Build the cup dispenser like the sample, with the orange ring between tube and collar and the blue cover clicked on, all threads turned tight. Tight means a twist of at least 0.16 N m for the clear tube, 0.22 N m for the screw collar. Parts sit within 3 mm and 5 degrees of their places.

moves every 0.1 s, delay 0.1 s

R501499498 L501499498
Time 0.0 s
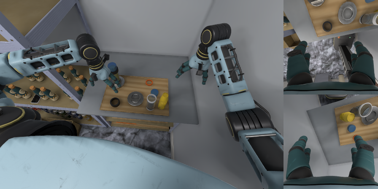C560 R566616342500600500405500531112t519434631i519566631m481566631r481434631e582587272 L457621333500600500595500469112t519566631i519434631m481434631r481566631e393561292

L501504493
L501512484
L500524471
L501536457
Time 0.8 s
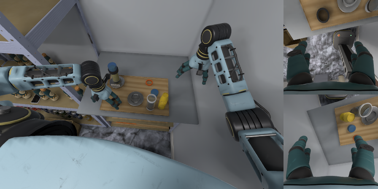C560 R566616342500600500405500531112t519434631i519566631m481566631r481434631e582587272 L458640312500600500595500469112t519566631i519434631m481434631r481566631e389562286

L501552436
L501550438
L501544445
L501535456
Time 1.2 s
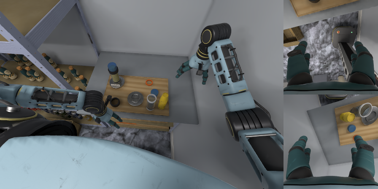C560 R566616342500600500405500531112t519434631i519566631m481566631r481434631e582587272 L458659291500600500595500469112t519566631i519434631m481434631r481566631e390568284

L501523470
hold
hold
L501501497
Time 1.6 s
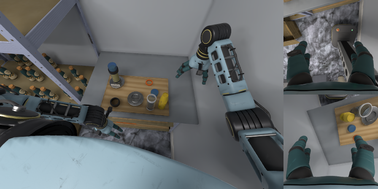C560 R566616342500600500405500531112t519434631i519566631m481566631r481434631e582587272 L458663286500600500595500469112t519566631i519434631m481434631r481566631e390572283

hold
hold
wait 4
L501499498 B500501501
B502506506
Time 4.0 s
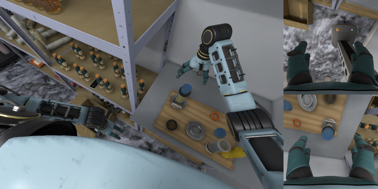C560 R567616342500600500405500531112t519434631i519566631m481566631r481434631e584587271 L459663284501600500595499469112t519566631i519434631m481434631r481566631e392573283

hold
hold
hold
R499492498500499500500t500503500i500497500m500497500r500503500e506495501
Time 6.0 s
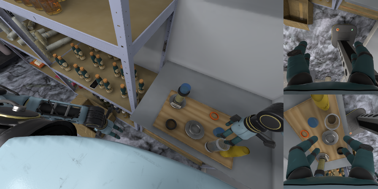C560 R604639273500600501428500431062t519461631i519539631m481539631r481461631e628557206 L458663286500600500595500469112t519566631i519434631m481434631r481566631e390572284

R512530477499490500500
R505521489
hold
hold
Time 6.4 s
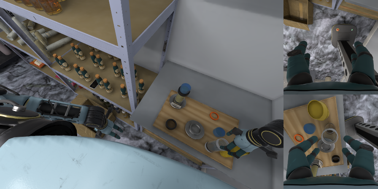C560 R607647267500600500434499425063t519460631i519540631m481540631r481461631e628556203 L458663286500600500595500469112t519566631i519434631m481434631r481566631e390572284

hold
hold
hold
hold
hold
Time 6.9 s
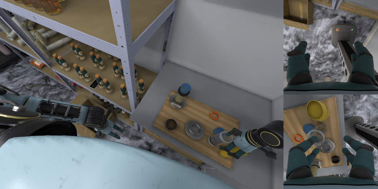C560 R607647267500600500434500425063t519460631i519540631m481540631r481461631e628556203 L458663286500600500595500469112t519566631i519434631m481434631r481566631e390572284

R499499499
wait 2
R502490501
R505483504
R514484514501500500500
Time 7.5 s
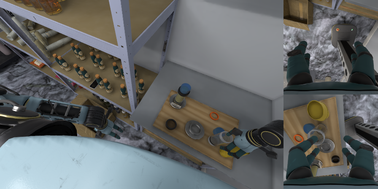C560 R607645268500600500434500425063t519460631i519540631m481540631r481461631e628555203 L458663286500600500595500469112t519566631i519434631m481434631r481566631e390572284

R522494523
R524513525
R521530522
R512543513
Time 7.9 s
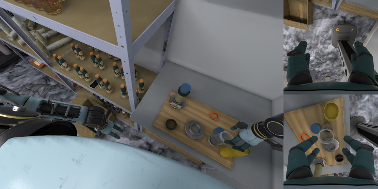C560 R614647275499600500434500425063t519460631i519540631m481540631r481460631e628560206 L458663286500600500595500469112t519566631i519434631m481434631r481566631e390572284

R505548505
R501544500
R499536499
R499523498
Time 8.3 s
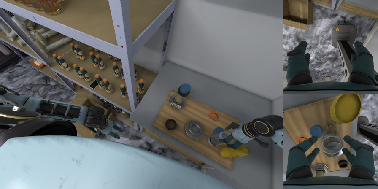C560 R616661277499600500434500425063t519460631i519540631m481540631r481460631e626570210 L458663285500600500595500469112t519566631i519434631m481434631r481566631e390572284

hold
hold
hold
R499500499
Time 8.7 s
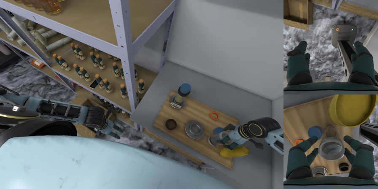C560 R616664277500600500434500425063t519460631i519540631m481540631r481460631e626571210 L458663286500600500595500469112t519566631i519434631m481434631r481566631e390572284

hold
Rt500512500i500488500m500488500r500512500
hold
Rt500512500i500488500m500488500r500512500
Rt500503499i500495499m500495499r500505499
Rt500509498i500485496m500483496r500516496
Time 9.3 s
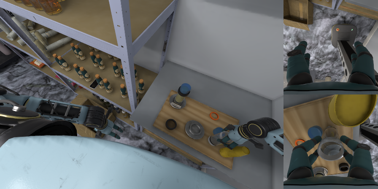C560 R616664277500600500434500425043t519471631i519530631m481532631r481469631e626571211 L458663286500600500595500469112t519566631i519434631m481434631r481566631e390572284

Rt500517495i500473491m500471490r500528491
Rt500520494i500469489m500467488r500532488
Ri500471490
R499493500500498499500
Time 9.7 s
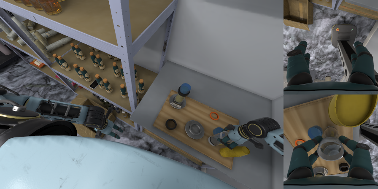C560 R616664277500600500434500425039t519473630i519528630m481529631r481471631e626571210 L458663286500600500595500469112t519566631i519434631m481434631r481566631e390572284

R497481501500493499500
R487469508500481500500
R471459518500465500500
R455458529500451500500
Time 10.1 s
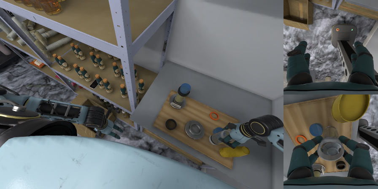C560 R612657279500600500448501414039t519473630i519528630m481529631r481471631e626569211 L458663286500600500595500469112t519566631i519434631m481434631r481566631e390572284

R443462537500441500500
R443475538500443500500
R449491533500452500500
R463507523500467500500
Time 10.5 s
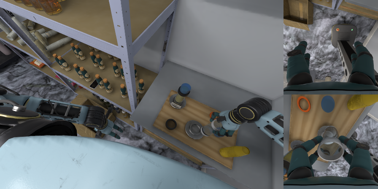C560 R595648290500600500507500400039t519473630i519528630m481529631r481471631e624577221 L458663286500600500595500469112t519566631i519434631m481434631r481566631e390572284

R479519513500481500500
R491522504
hold
R499507499
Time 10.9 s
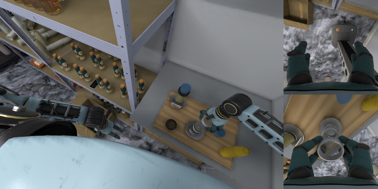C560 R590653294500600500524500403039t519473630i519528630m481529631r481471631e621582226 L458663285500600500595500469112t519566631i519434631m481434631r481566631e390572283

hold
hold
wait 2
R499500498
R498501498
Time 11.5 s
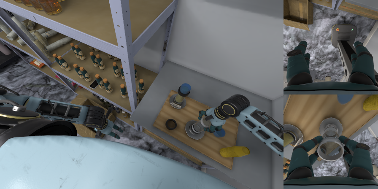C560 R590654294500600500524500403039t519473630i519528630m481529631r481471631e621583226 L458663285500600500595500469112t519566631i519434631m481434631r481566631e390572283

R498503498
R498504499
R499506499
R499506499
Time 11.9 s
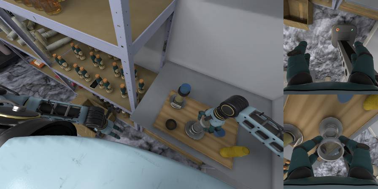C560 R589656294500600500523500403039t519473630i519528630m481529631r481471631e621583226 L458663285500600500595500469112t519566631i519434631m481434631r481566631e390572284

R500506499
R500506499
R500506499
R500506499
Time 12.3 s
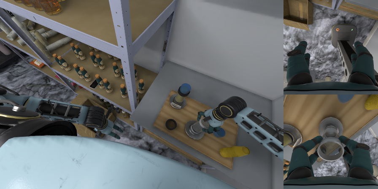C560 R589658294500600500524500403039t519473630i519528630m481529631r481471631e620584226 L458663285500600500595500469112t519566631i519434631m481434631r481566631e390572284

R500504499
hold
hold
hold
R499500499500525500500
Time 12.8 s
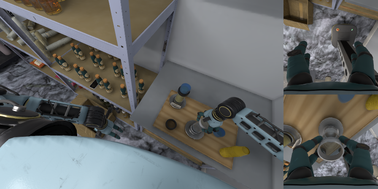C560 R590659294500600500524500403039t519473630i519528631m481530631r481471630e620584226 L458663285500600500595500469112t519566631i519434631m481434631r481566631e390572284

R499500499501549500500
R499500498501569500500
R499500498500576500500
R498500498500579500500
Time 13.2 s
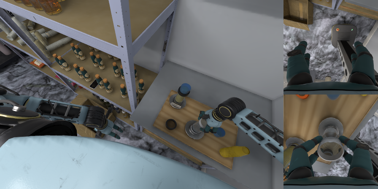C560 R590659294500600501473501404039t519473630i519528631m481529631r481471631e619586225 L458663285500600500595500469112t519566631i519434631m481434631r481566631e390572284

R498500499500579500500
R498500499500579500500
R498500499500579500500
R498500499500579500500i501471489m501469489r501531489
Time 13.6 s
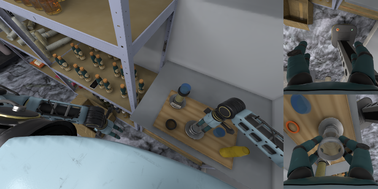C560 R589659294500600500405500470039t519473630i519528631m481529631r481471631e617590223 L458663286500600500595500469112t519566631i519434631m481434631r481566631e390572284

R498500499500579500500
R498500499500579500500
R498500499500579500500
R498500499500579500500
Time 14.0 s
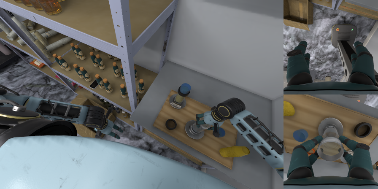C560 R589659293500600500411500545039t519473630i519528630m481529631r481471631e613595222 L458663285500600500595500469112t519566631i519434631m481434631r481566631e390572284

R498500500500579500500
R498500500500579500500
R499500500500579500500
R499500500500579500500
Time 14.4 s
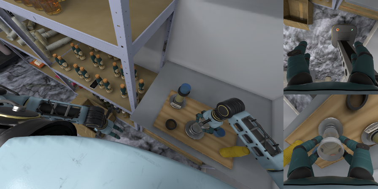C560 R589659294500600500478500597039t519473630i519528630m481529631r481471631e608600220 L458663285500600500595500469112t519566631i519434631m481434631r481566631e390572284

R499500500500579500500t499517495i501471490m501469489r501531489
R499500500500579500500i501471490m501469489r501531489
R499500500500579500500i501471489m501469489r501531489e466523496
R499500499500579500500i501471489m501469489r501531489
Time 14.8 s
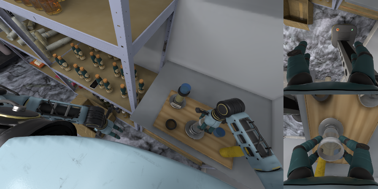C560 R589659294500600500561501579039t519473630i519528631m481530631r481471631e599607218 L458663286500600500595500469112t519566631i519434631m481434631r481566631e390572284

R499500499500579500500i501471490m501469489r501531489
R499500499500579500500i501471489m501469489r501531489
R499500499500579500500i501471489m501469489r501531489
R499500499500580500500i501471489m501468489r501531489
